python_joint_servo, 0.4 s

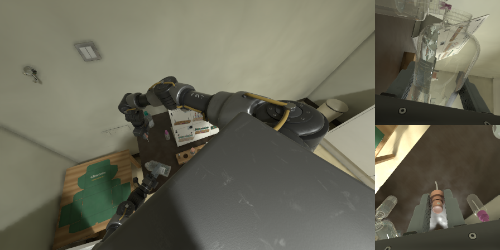R joints 72 6 -105 47 -65 -2 -81, 599 -148 152, 0 0 -100, 56 -83 0, 22. L joints 16 7 -61 51 -18 39 -88, 390 -96 91, 27 -96 -2, -6 -3 100, 62. Torso joints 929. Base. Head -44 54. Camera 103 -51 864, 42 -41 -81, -70 -72 0
right.servo_j([1.250, 0.109, -1.837, 0.819, -1.139, -0.037, -1.418])
right.gripper.move(0.022)
left.servo_j([0.276, 0.122, -1.072, 0.888, -0.311, 0.687, -1.532])
left.gripper.move(0.062)
torso.move(0.929)
base.move(0.000, 0.000, 0.000)
head.move(-0.771, 0.950)

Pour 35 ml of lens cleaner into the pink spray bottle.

right.gripper.move(0.013)
left.servo_j([0.243, 0.190, -1.098, 1.107, -0.242, 0.490, -1.760])
left.gripper.move(0.056)
head.move(-0.768, 0.949)
